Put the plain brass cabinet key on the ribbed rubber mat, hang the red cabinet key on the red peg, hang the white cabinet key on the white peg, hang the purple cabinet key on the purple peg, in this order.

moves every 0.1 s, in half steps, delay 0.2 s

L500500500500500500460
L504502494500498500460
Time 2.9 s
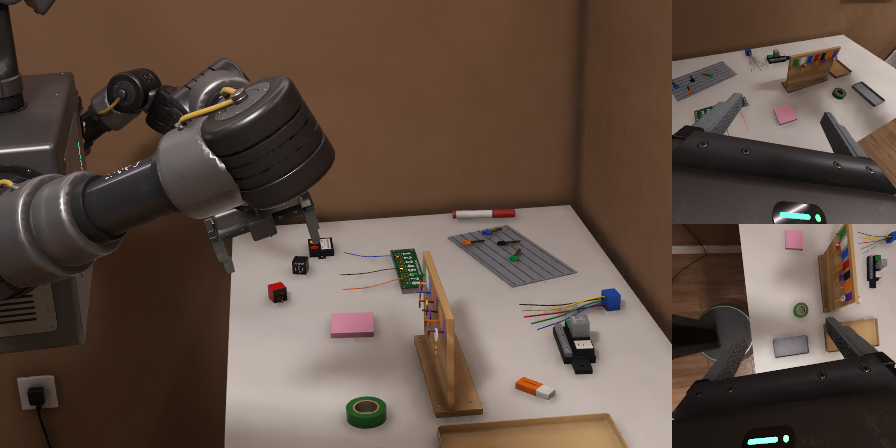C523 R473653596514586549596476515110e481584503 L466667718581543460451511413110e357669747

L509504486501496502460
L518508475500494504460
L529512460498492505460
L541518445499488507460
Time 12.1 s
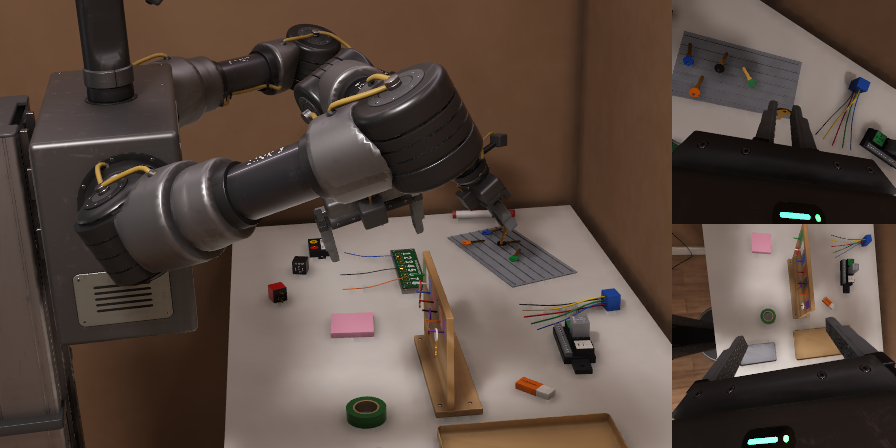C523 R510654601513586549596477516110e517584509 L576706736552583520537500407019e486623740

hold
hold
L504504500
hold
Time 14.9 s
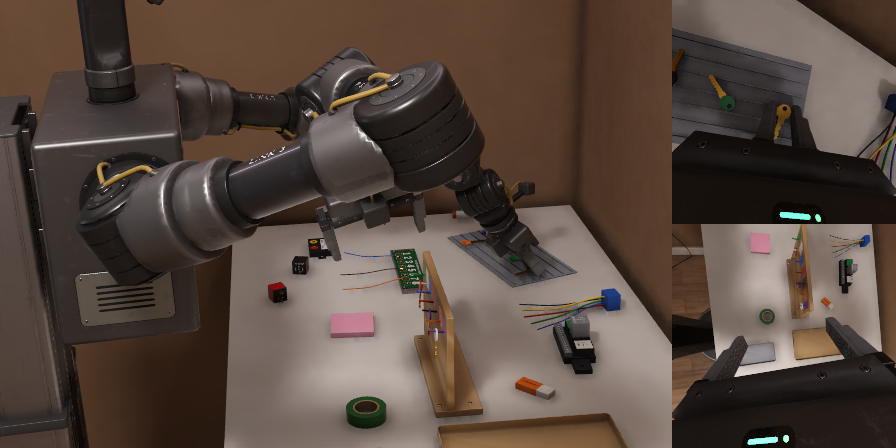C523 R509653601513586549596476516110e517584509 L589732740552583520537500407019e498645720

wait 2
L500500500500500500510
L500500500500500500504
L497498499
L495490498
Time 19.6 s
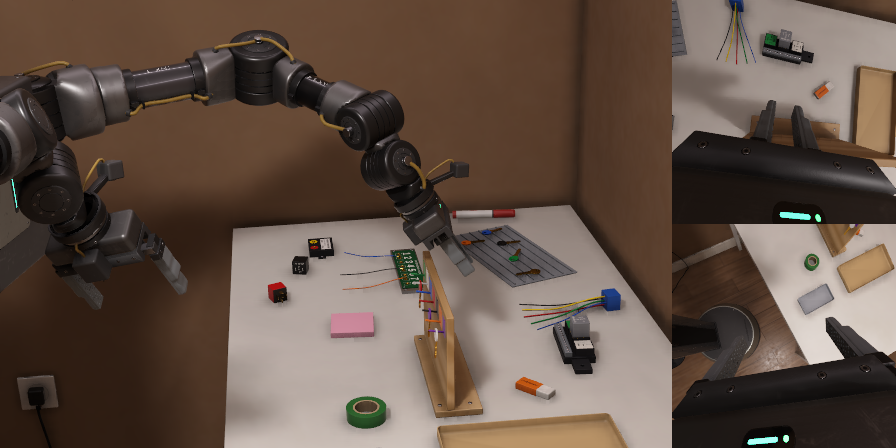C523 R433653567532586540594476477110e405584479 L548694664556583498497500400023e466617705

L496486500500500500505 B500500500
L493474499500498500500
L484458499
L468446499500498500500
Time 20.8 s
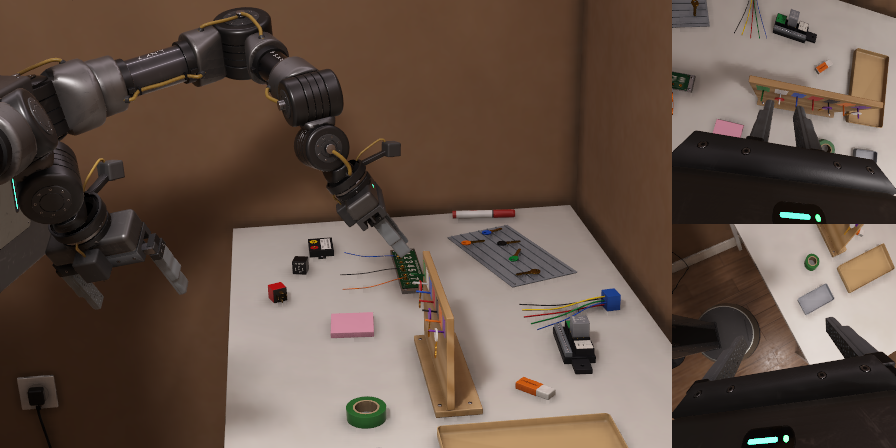C523 R433653567531586540594476477110e405584479 L520686663557582501503499400028e459610716

L517540502
L517518502
hold
L503500501
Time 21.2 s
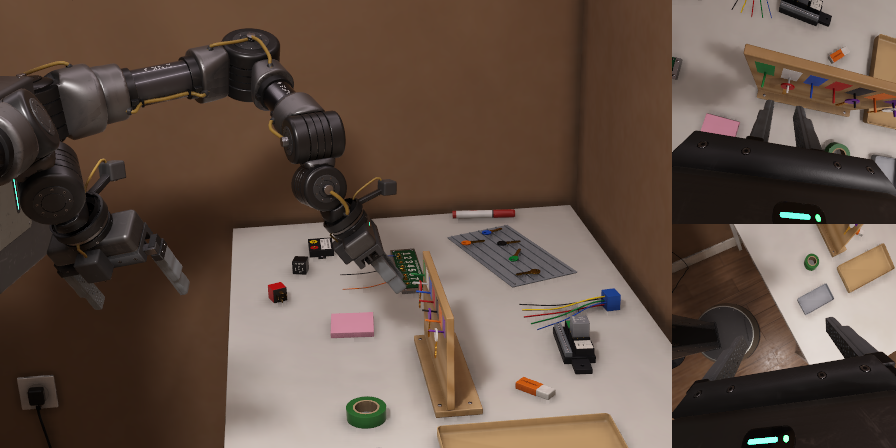C523 R434653567531586540594476477110e405584479 L519700664556583503506500400028e461618715

hold
hold
hold
L507502501
L516504501
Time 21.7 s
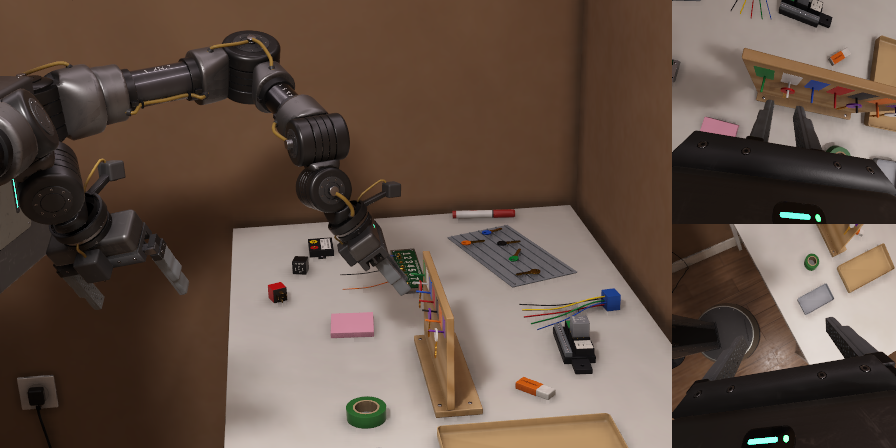C523 R433653567531586540594476477110e405584479 L521701664556582503506500400028e461619715

L522506500
L527506500
L523506502
L519504502
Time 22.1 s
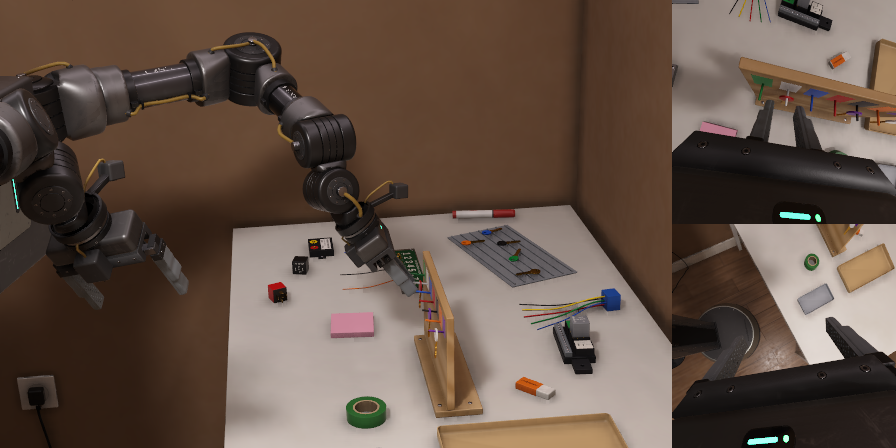C523 R433653567531586540594476477110e405584479 L524702665556582503506500400028e461620714

hold
hold
hold
L500498500500500500488
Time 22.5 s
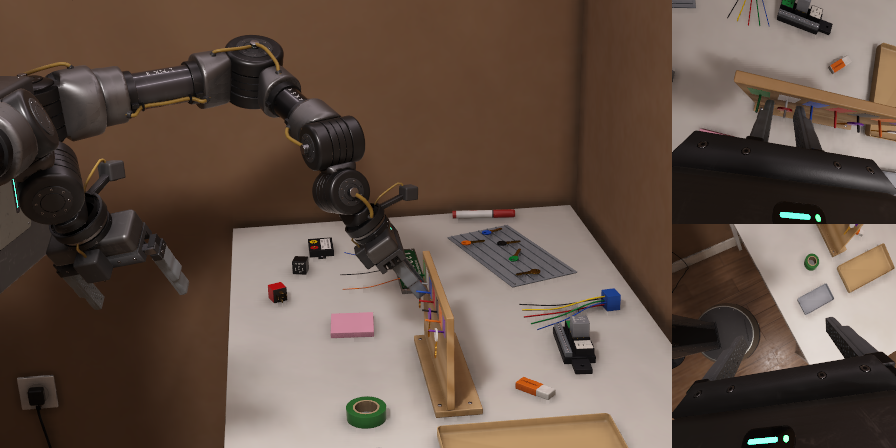C523 R433653567531586540594476477110e405584479 L528703665556583503506500400028e462621713

hold
hold
L500500500
hold
hold
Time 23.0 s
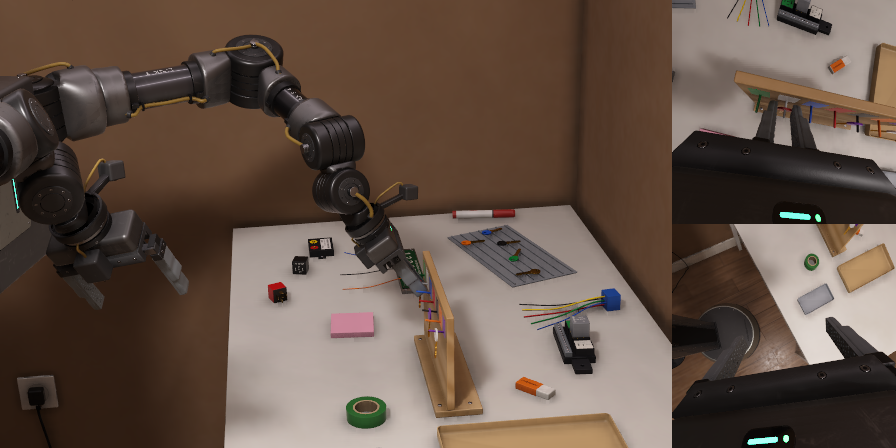C523 R433653567531586540594476477110e405584479 L528703665556583503506500400019e462620713

L497498499
L493496499
L484492499
L471490497
L460488487
L458488475
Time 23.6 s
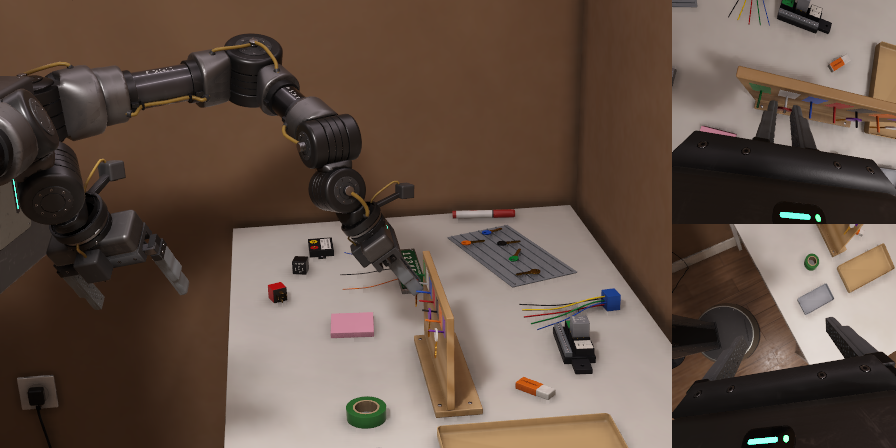C523 R433653567531586540594476477110e405584479 L526702665556582503506500400019e462620714

L473492447e519488459
L494498427e532490432
L513502428
L524506447
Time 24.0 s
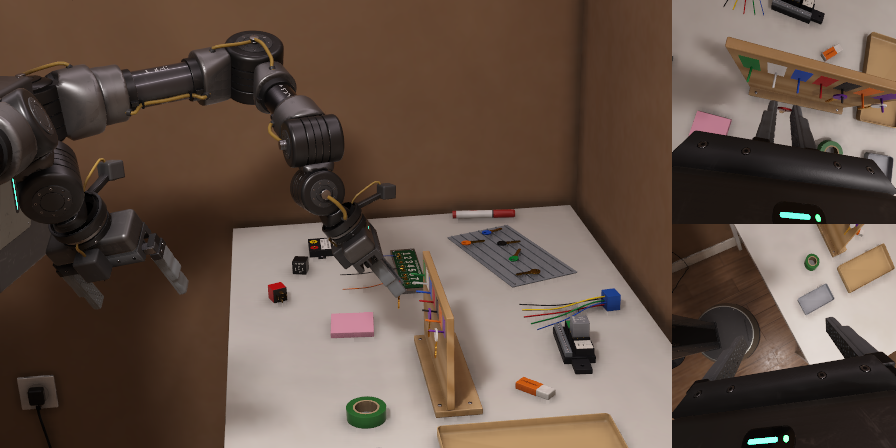C523 R433653567531586540594476477110e405584479 L519700657557582503506499400019e463618711

L527506473
L523504493
L512502501
hold
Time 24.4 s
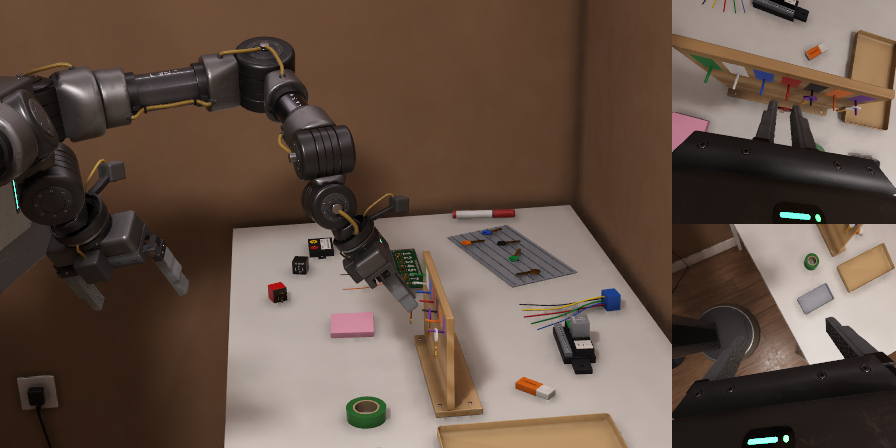C523 R433653567531586540594476477110e405584479 L524701647556583503506500400019e468618699

hold
L500500500
hold
L503502501
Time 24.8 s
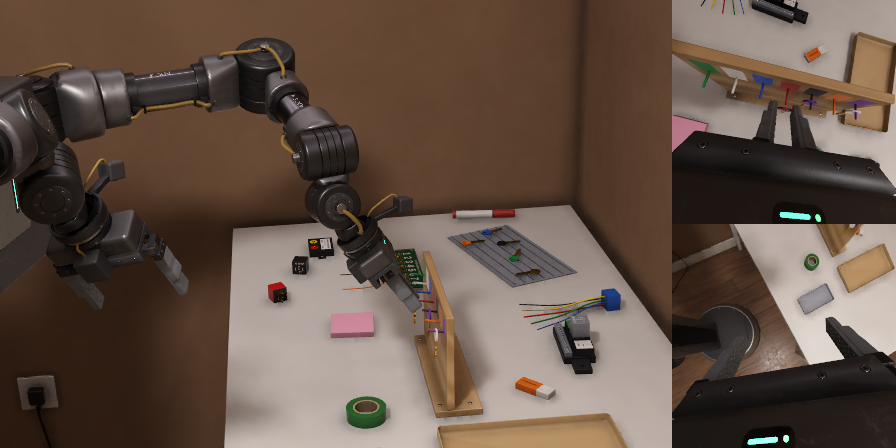C523 R433653567531586540594476477110e405584479 L525701647556583503506500400019e468619699

L504502500
L506502499
L508502498
L509502500
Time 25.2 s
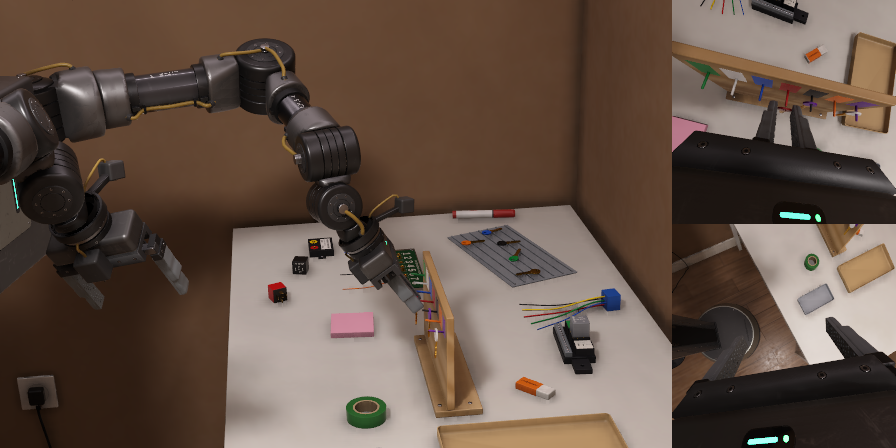C523 R433653567531586540594476477110e405584479 L525701648556583503506500400019e468619699

L510502502
L510502502
L509502500
L506502499
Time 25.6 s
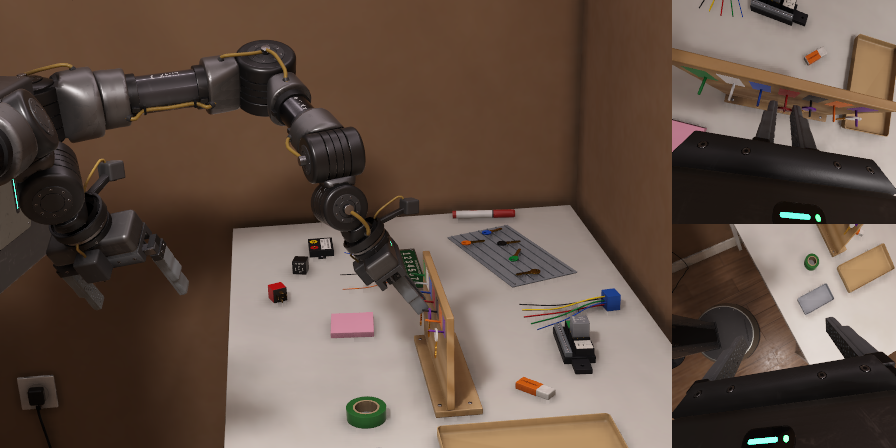C523 R433653567531586540594476477110e405584479 L527702648556583503506500400019e468620698

hold
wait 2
L501500502
L502500504500500500510
L502500504500500500504
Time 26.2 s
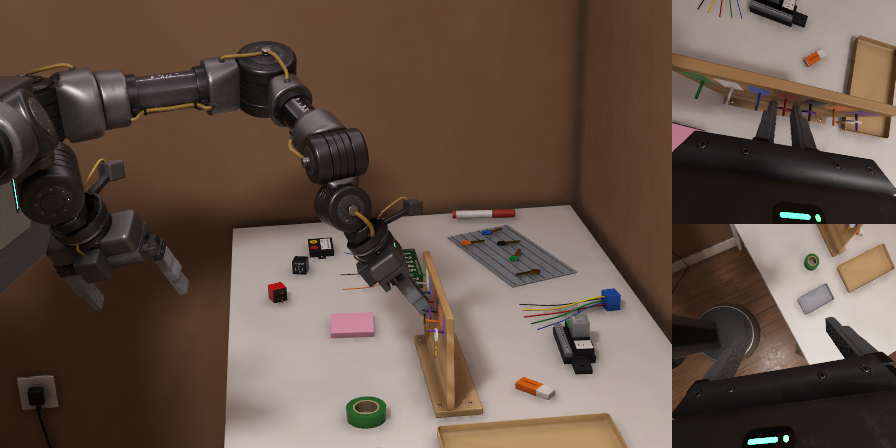C523 R433653567531586540594476477110e405584479 L528702648556583503506500400019e468620698

L500498500
L496490500
L488480499
L475472495
